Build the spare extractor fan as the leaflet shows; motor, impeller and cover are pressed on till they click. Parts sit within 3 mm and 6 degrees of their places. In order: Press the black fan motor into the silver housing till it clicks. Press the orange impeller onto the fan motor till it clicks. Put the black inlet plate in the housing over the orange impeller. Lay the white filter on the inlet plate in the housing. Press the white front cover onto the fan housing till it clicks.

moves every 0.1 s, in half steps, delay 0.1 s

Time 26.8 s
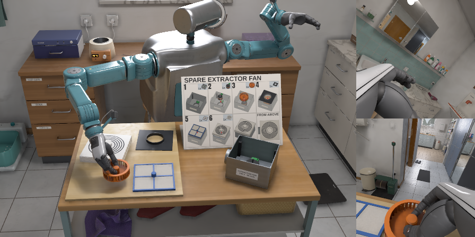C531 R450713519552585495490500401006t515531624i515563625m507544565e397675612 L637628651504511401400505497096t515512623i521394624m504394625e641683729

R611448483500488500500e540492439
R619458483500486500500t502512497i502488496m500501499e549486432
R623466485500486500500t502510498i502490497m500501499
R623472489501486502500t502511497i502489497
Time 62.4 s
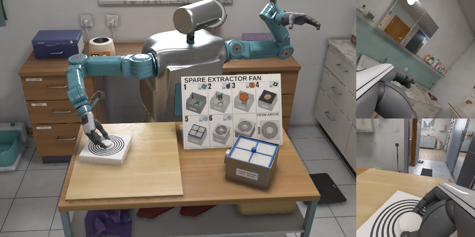C531 R430722568559580494491500400023t515520624i515572625m507544569e388682666 L637628651504511401400505497096t515512623i521394624m504394625e641683729

R500488500
R500468500m500500497
R510444490
R530424473500502500500t502518496m500500497
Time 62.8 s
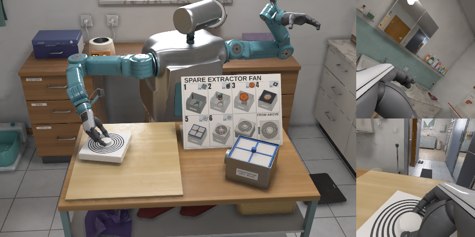C531 R430716567559581494491500400023t515520624i515572625m507544565e387680665 L637628651504511401400505497096t515512623i521394624m504394625e641683729

R556422452500504500500
R577436432500506500500e493474401
R590454420500506500500m500501499e498482382
R596464415499506498500e510486371
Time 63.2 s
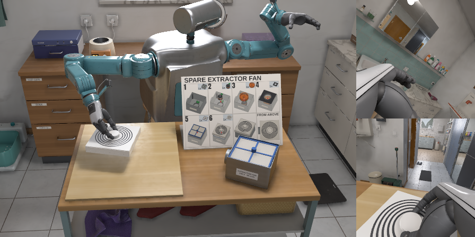C531 R445703555558581493487500401023t515520624i515573625m507544563e386674647 L637628651504511401400505497096t515512623i521394624m504394625e641683729

R602470419499506498500e520496371
R606472425499508498500
R611472432499508498500
R616474438500508500500
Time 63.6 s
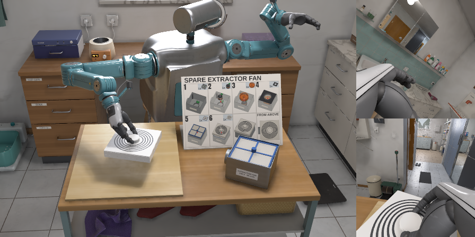C531 R467697539559580490483500401024t515520624i515573625m507545563e393674619 L637628651504511401400505497096t515512623i521394624m504394625e641683729

R619476446500508500500
R622480453497508500500
R626480463497506500500
R630482472500506500500e596494411
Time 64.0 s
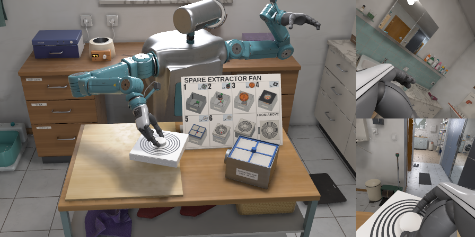C531 R492692528558580487478500402024t515520624i515573625m507545563e410674596 L637628651504511401400505497096t515512623i521394624m504394625e641683729

R633486482500508500500e607484419
R633488492497508500500
R633490502497508500500
R633494509500506500500
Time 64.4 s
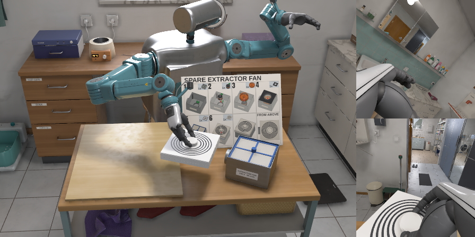C531 R520690526557580483473500404024t515520624i515573625m507545563e433672581 L637628651504511401400505497096t515512623i521394624m504394625e641683729

R632496518500506500500e620484464
R630496526499506498500
R630498532499506498500
R629504537500506500500
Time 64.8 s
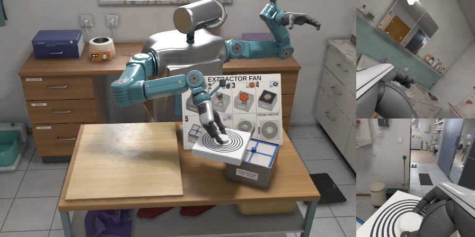C531 R548689531557580481468500405024t515520624i515573625m507545563e458669575 L637628651504511401400505496096t515512623i521394624m504394625e641683729

R621512540500506500500e616492507
R607520538500506500500e607496514
R580526528e582506514
R546534516499502498500e546514509
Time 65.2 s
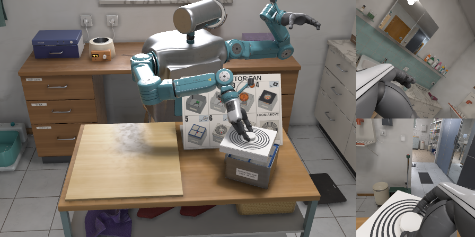C531 R570693538555581479464500407024t515520624i515573625m507545563e481669578 L637628651504511401400505496096t515512623i521394624m504394625e641683729

R519528506
hold
R501502502
hold
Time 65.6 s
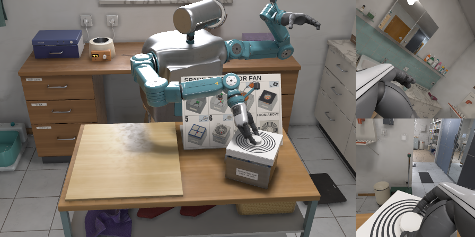C531 R573697539556580478464500407024t515520624i515573625m507545563e483671578 L637628651504511401400505497096t515512623i521394624m504394625e641683729

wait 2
R497502500
R497506500
R498510501501500502500
R500510500
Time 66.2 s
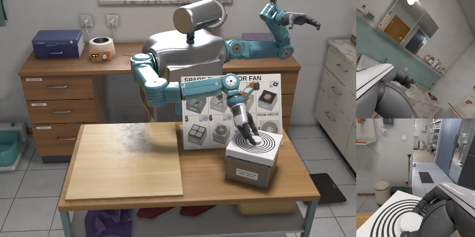C531 R572698539556580479464500407024t515520624i515573625m507545563e482671578 L637628651504511401400505497096t515512623i521394624m504394625e641683729

R500510500
R500510500
R498510501
R500510500
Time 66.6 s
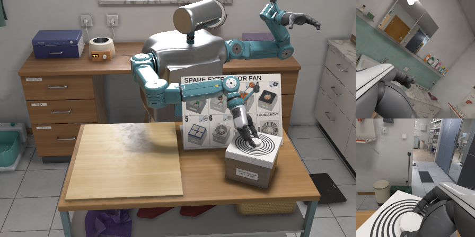C531 R572700539555581479464500407024t515520624i515573625m507545563e482673578 L637628651504511401400505497096t515512623i521394624m504394625e641683729

R500510500
R500510500
hold
hold
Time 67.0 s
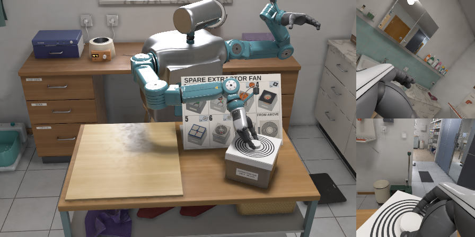C531 R572702539555580479464500407024t515520624i515572625m507545563e482674578 L637628651504511401400505497096t515512623i521394624m504394625e641683729

hold
R500502500
R500506500
R498510501
R498514501
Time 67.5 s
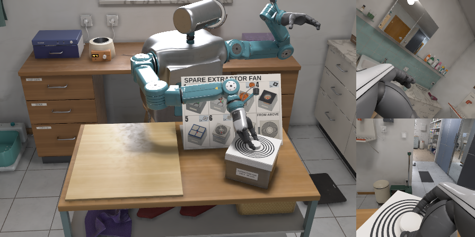C531 R572703539556580479464500407024t516520624i515572625m507545563e482674578 L637628651504511401400505497096t515512623i521394624m504394625e641683729

R500518500
R500520500
R500524500
R502528499
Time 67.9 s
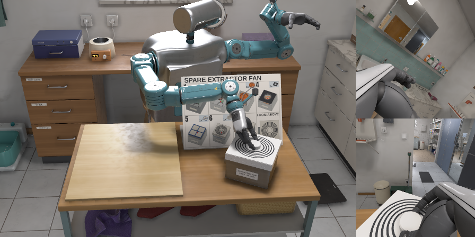C531 R572703539556580478464500407024t517520624i516573625m507545563e482675578 L637628651504511401400505497096t515512623i521394624m504394625e641683729

R502532499
R502536499
R502540499
R502544499
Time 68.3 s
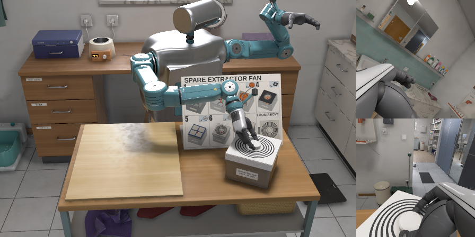C531 R572703539557579478465499406024t518520624i517572625m507545563e481675578 L637628651504510401400505497096t515512623i521394624m504394625e641683729

R502502496500500500500
R503500498502500503500
hold
R500504500 L498498501
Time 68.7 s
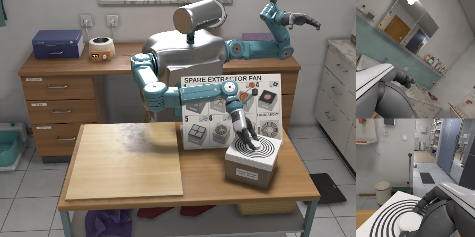C531 R572703539556580478465499406024t516519624i516572625m507545563e482675578 L637629650504511401400505497096t515512623i521394624m504394625e641683729

hold
hold
R500502500503502500500t501517497i502484496
Rt501508499i501493499
R500500500501500502500t500499500i499500500
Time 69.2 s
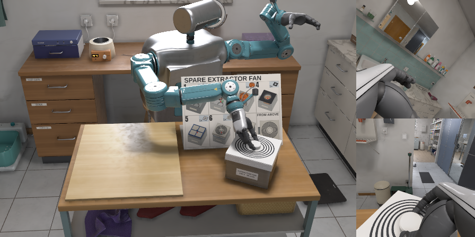C531 R572703539556580478464500407024t516519624i516572625m507545563e482675578 L637628651504511401400505497096t515512623i521394624m504394625e641683729

R500498500t500499500i500501500
R501482502t500499500i500502500
R502460506t500498500i500502500
R500432524t500496500i500503500
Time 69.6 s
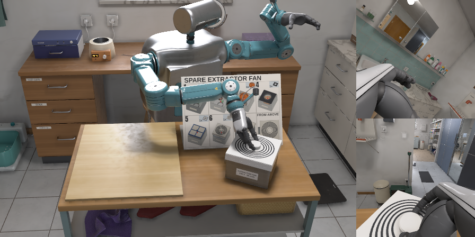C531 R572701539555581479464500407027t516517624i516574625m507545563e483673578 L637628650504511401400505497096t515512623i521394624m504394625e641683729

R501420546t500493500i500508500m500499505e506454505
R502420568t499494500m500499506e511448509
R503428582m500500506
R502436588t499499500m500500506
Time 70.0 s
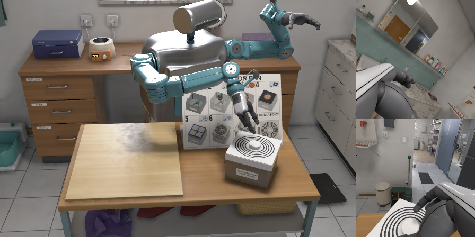C531 R572685550556580479464500407037t516511624i516582625m507544568e485664580 L637628651504511401400505497096t515512623i521394624m504394625e641683729

R502446580m500500505e515444517
R502462560m500499504e509446516
R501474542e508458514
R500488520 L500500500
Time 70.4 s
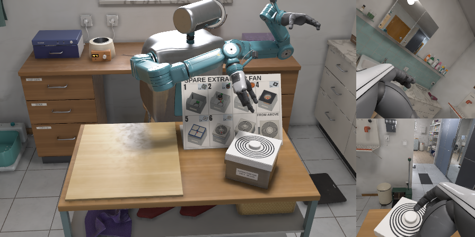C531 R573675565556580478464500407037t515510624i516582625m507543573e487654583 L637628651504511401400505497096t515512623i521394624m504394625e641683729

hold
hold
hold
hold
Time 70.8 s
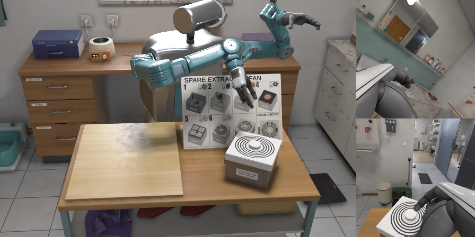C531 R573674566555580479464500407037t515510624i516582625m507543574e487653583 L637628651504511401400505497096t515512623i521394624m504394625e641683729

hold
hold
hold
hold
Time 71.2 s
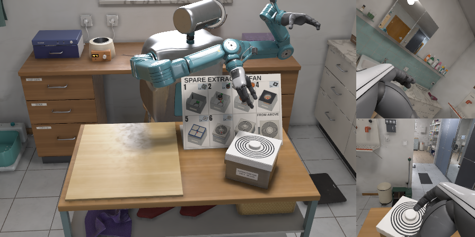C531 R573674566555580479464500407037t515510624i516582625m507543574e487653583 L637628651504511401400505497096t515512623i521394624m504394625e641683729

hold
hold
hold
hold
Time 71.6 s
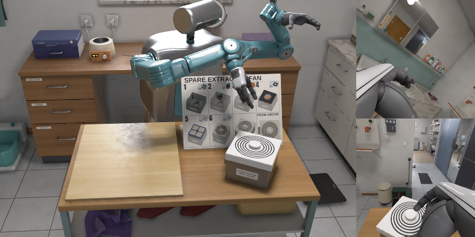C531 R573674566555580479464500407037t515510624i516582625m507543574e487653583 L637628651504511401400505497096t515512623i521394624m504394625e641683729

done
